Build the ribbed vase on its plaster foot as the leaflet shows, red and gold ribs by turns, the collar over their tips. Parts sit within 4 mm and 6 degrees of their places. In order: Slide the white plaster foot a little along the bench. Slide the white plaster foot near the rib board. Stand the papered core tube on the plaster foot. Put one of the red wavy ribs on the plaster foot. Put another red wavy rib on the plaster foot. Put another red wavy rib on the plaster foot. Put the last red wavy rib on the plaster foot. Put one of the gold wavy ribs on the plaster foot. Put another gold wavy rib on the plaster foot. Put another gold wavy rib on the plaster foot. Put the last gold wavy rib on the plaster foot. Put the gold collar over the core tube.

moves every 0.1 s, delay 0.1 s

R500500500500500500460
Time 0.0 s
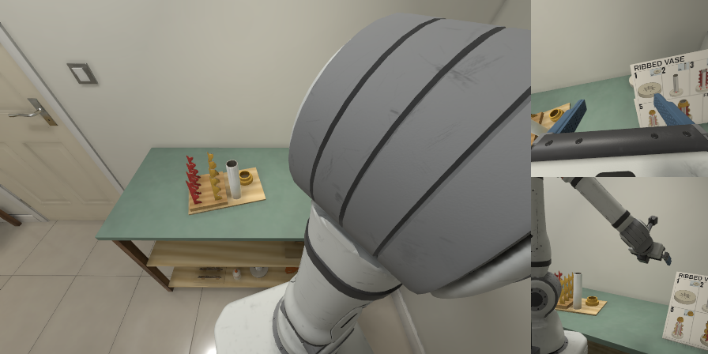C545 R580596363499544590599510496110e518515267

R500499503500499497460
R501498507499497492460
R503495516497493484463
R506491526496488474500
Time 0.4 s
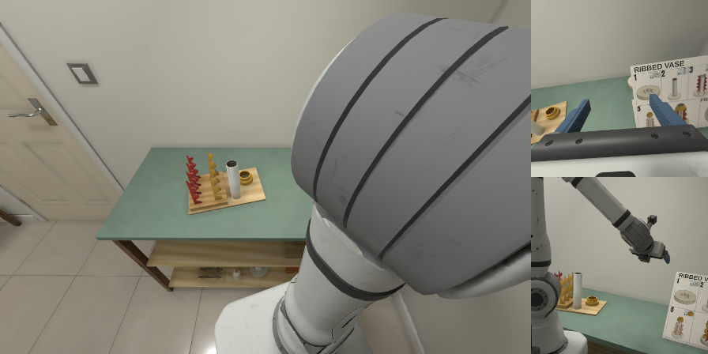C545 R581595366500546589600499501087e519514268

R508489535495483465500
R509487540493480459500
R509486543492478456500
R509485544492476455500
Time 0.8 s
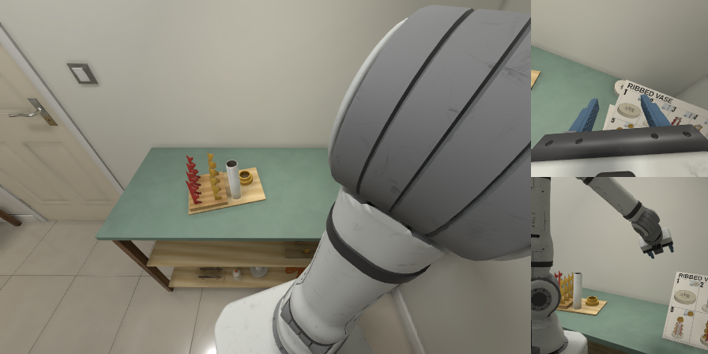C545 R584590383503554584580448530068e526514273

R508486544492475456500
R508488542491474457500
R506491538490473457500
R505495535489472458500
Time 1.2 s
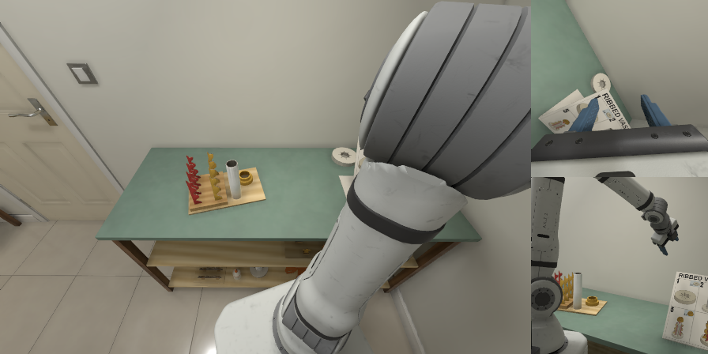C545 R588585400508561579518422559068e532515282

R504497533489471459500
R504499531489471460500
R504501530488470461500
R503501530487469461500
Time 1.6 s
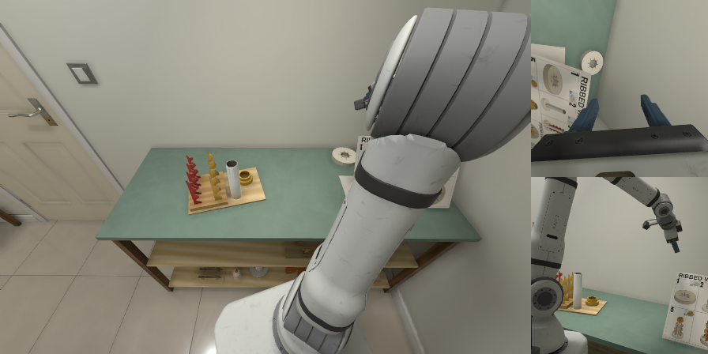C545 R589585413513568572449442563068e537517293

R503501530486468462500
R503500530486467463500
R504500530485467465500
R504501530485466465500
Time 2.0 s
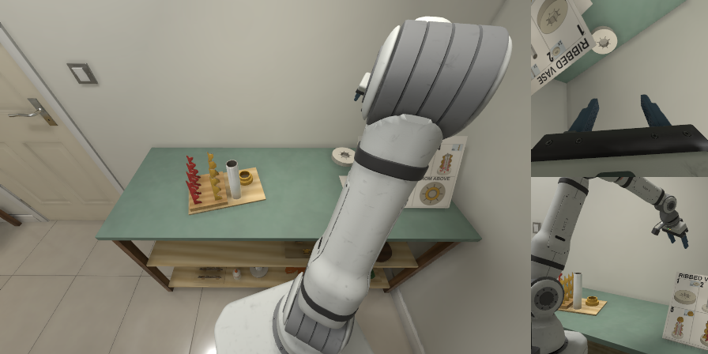C545 R591585426518574565406494533068e541521305

R503501530484465466500
R503500530483465467500
R503501530483465468500
R503503530482464469500
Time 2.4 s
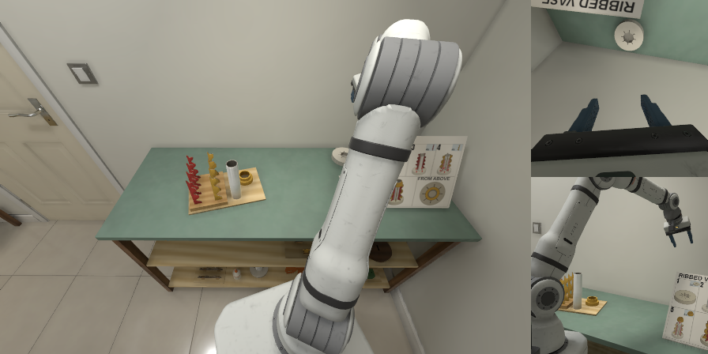C545 R592586439523579557411541479068e544528319

R502511528482463470500
R502523526481463471500
R501539522482464473500
R499554518483467476500
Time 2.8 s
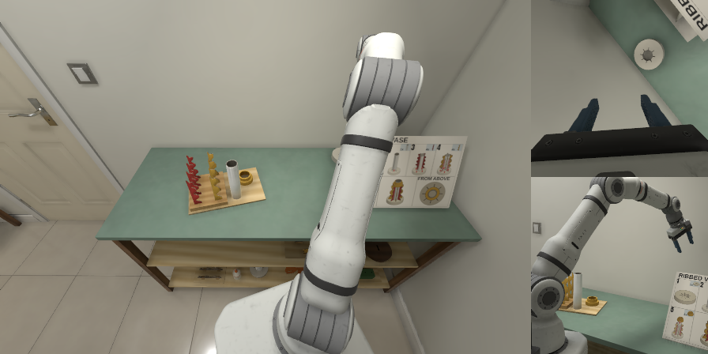C545 R592595450529583548459556428068e546537333

R499563514483469479500
R498566513483470480500
R498567513483470481500
R498567513483469482500
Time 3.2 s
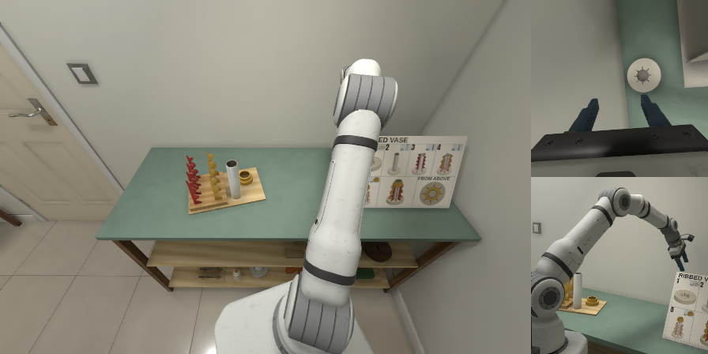C545 R592623455533585541511540409068e546548344

R498564512483470483500
R498560511484472485500
R498551510486477487500
R499541508489481490500
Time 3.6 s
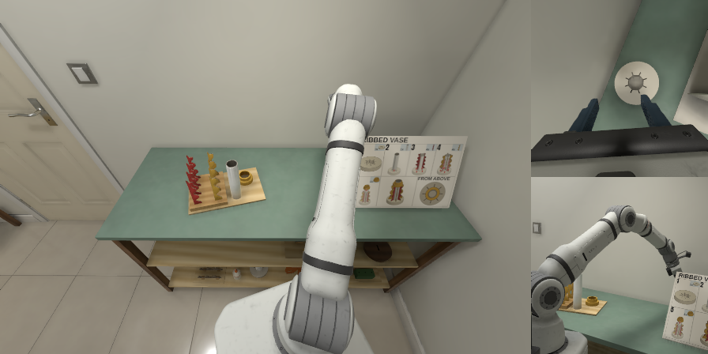C545 R591648460536586535553512416068e547562355

R499529506492486493500
R499518503495491495500
R500509501
R500504500499498499500
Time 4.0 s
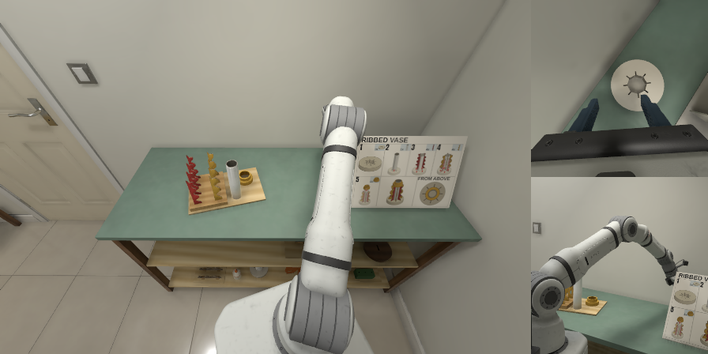C545 R591657461538586533565500424068e547568359

R500500500
hold
hold
hold
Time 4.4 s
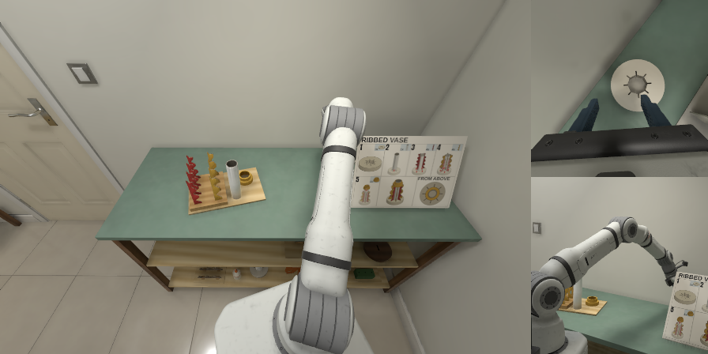C545 R591657462538587533566500425068e547569359

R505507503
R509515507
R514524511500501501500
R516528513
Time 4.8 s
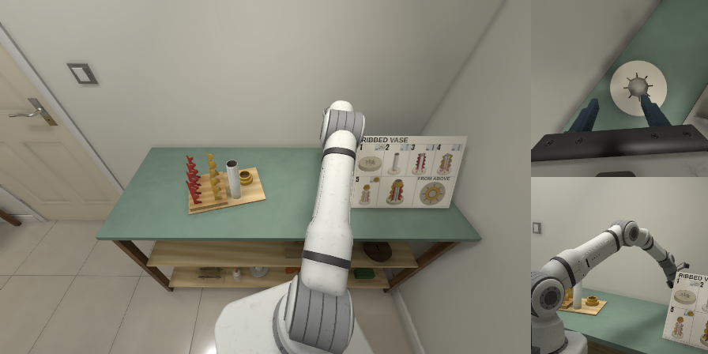C545 R594663464538587532565500424068e549575361

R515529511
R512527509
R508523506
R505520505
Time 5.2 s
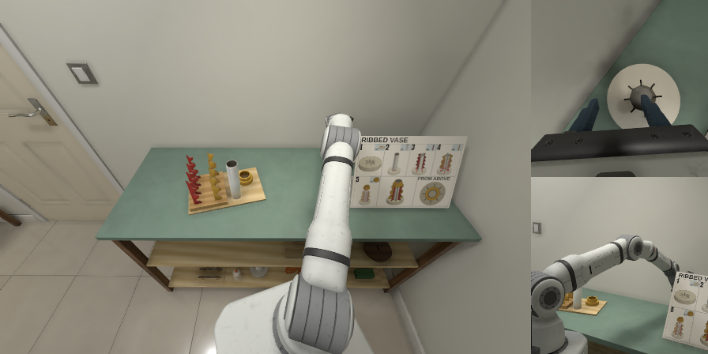C545 R599674468537587532565500424068e552588365

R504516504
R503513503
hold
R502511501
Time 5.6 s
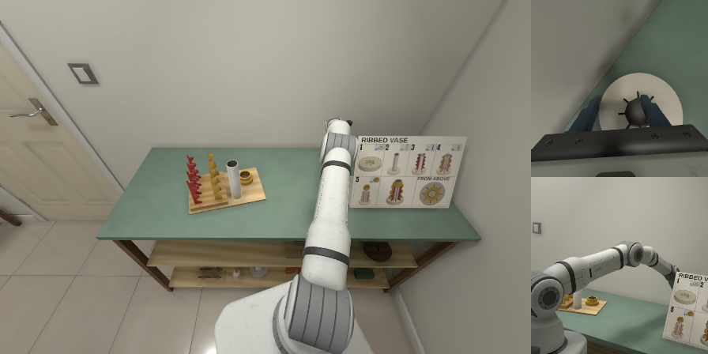C545 R600677470539586532565500424068e553593367

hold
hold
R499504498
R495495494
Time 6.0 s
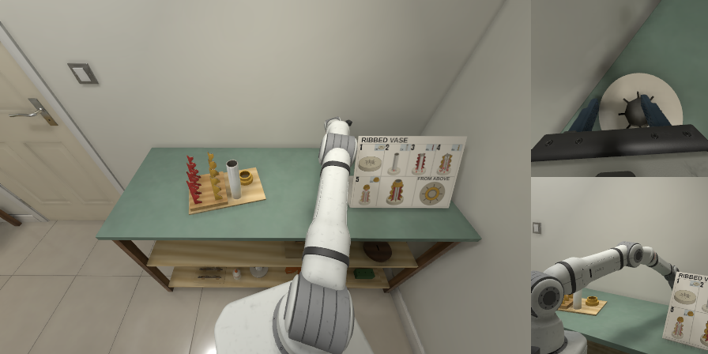C545 R600677469539586532565499424068e552592367

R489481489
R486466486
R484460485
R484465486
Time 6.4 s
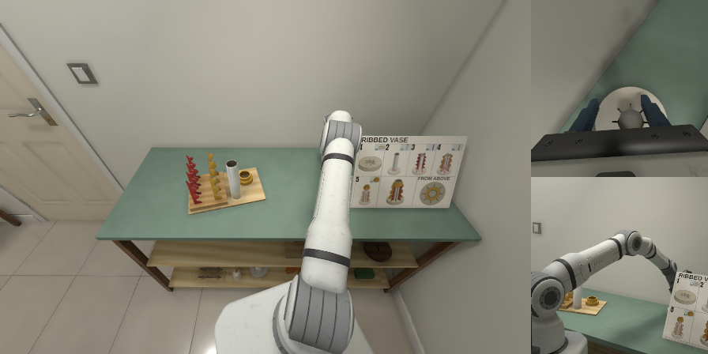C545 R594666464538587533565500424068e549577362

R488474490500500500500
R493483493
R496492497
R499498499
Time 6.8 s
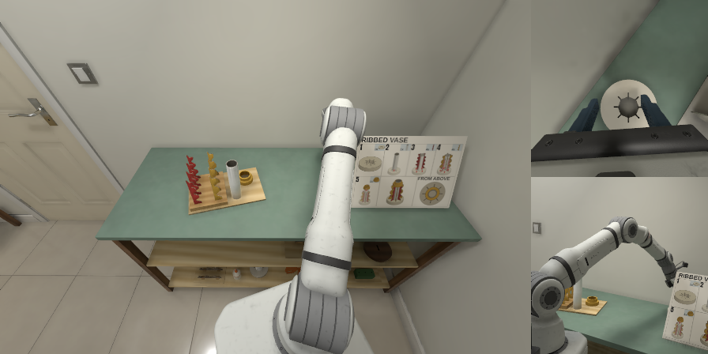C545 R591658461538586533565500424068e547568359

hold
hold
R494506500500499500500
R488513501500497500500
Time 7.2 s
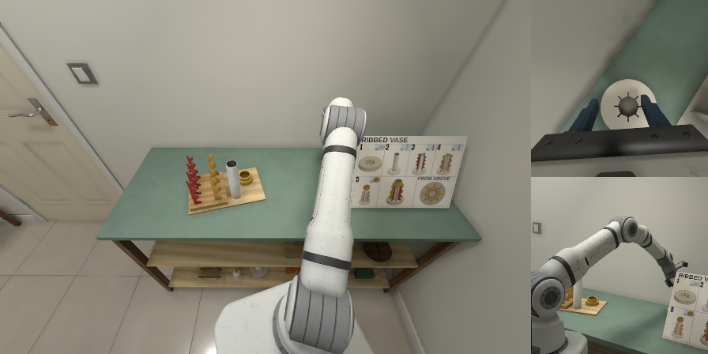C545 R590659461538587533565500424068e547568359

R482522503500496500500
R481526504500496500500
R488529505500497500500
R498527506
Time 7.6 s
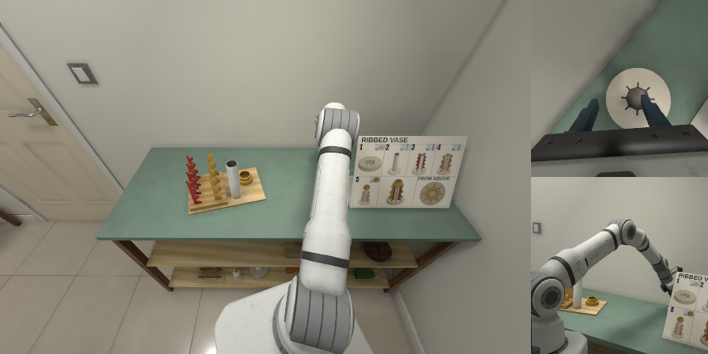C545 R583669462536587535569500428068e545573361

R505524506
R505520505
R504516504
R503512503
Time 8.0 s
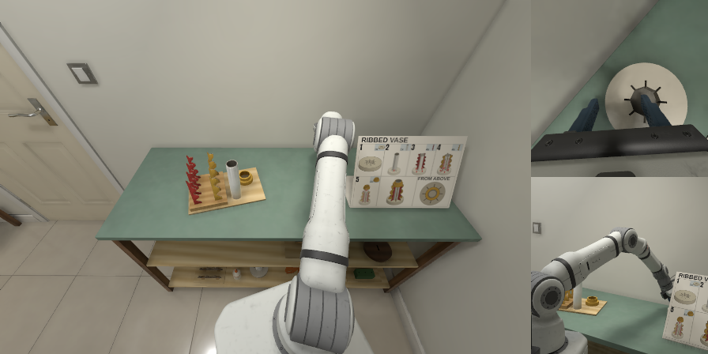C545 R585678464536587535569500428068e546580364

R502507501
R500502500
hold
hold
R500500500500500500493
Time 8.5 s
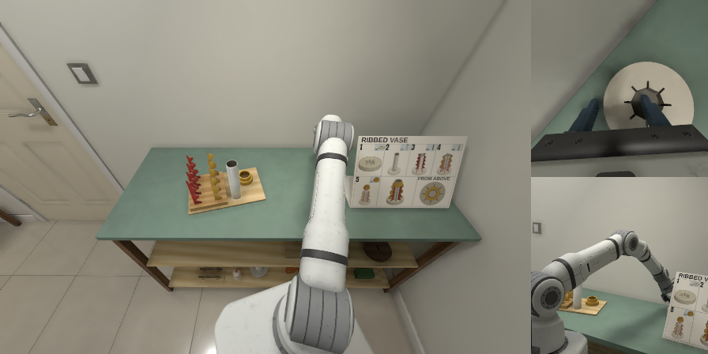C545 R585680465536587535570500428068e546582365

hold
hold
R500500500500500500493
hold
R500499500500500500493
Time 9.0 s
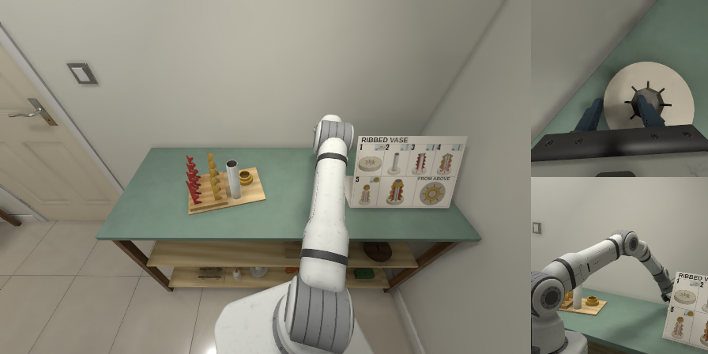C545 R585680465536587535570500428056e546582365

hold
R500499500500500500493
hold
R500500500
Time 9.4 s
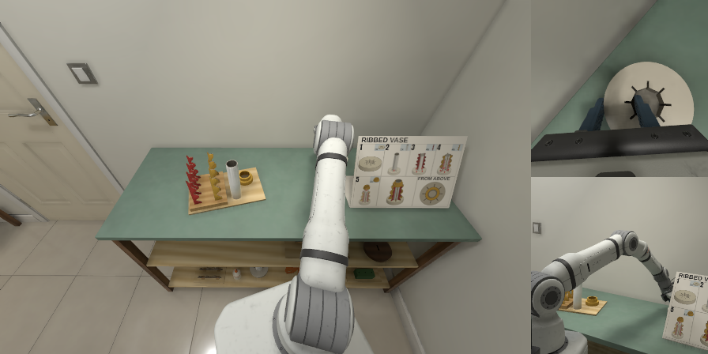C545 R585680465536587535569500428046e546582365

hold
R500500500500500500493
R500500500500500500504
hold
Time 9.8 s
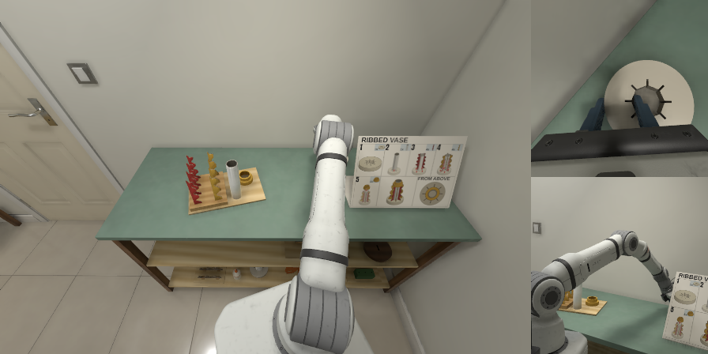C545 R585680465536587535569500428046e546582365

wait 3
R496500498500499500500
R490500495500498500500
R479500490500496500500
R470500487499495501500
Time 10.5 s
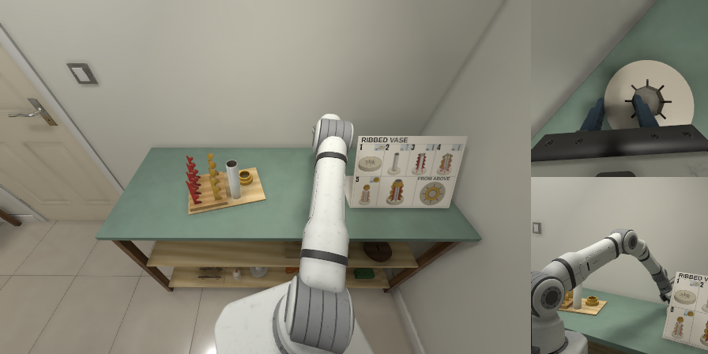C545 R581680463535586536572500430046e544578364

R463500484499493501500
R460500482499493501500
R458501481499493501500
R458501482499492501500
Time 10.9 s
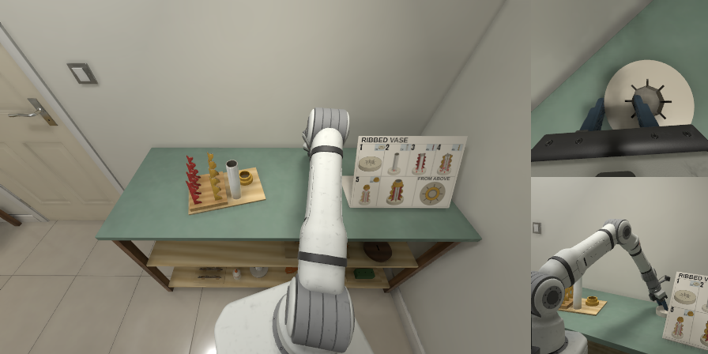C545 R565679456531587539578500438046e537569361

R459501482499492500500
R459501481499492500500
R458501481499493500500
R458501481499493500500
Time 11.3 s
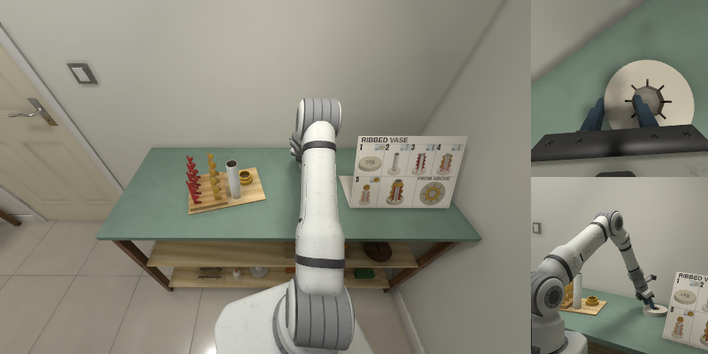C545 R548679449526587542585500447046e529562357

R458501482499492500500
R459501482499492500500
R459501481500492500500
R458501481500492500500
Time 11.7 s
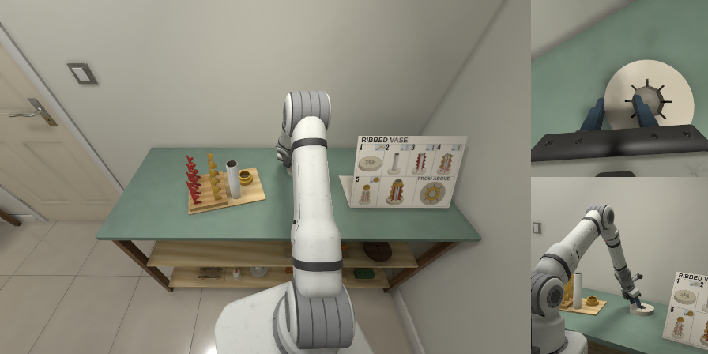C545 R530679441521587545590500457046e521556354

R459500482500493500500
R462500484500493500500
R468500486500494500500
R475500489500495500500
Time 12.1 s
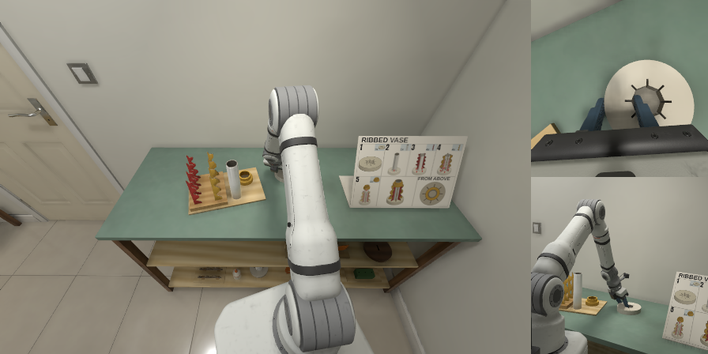C545 R515679434517587547594500466046e513553351

R483500493500497500500
R489500495500498500500
R495500497
hold
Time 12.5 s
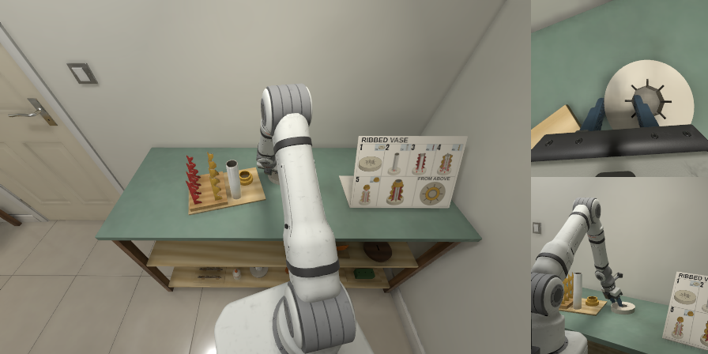C545 R509679432515587547595500469046e511552349

hold
R500500500500500500516
hold
hold
hold
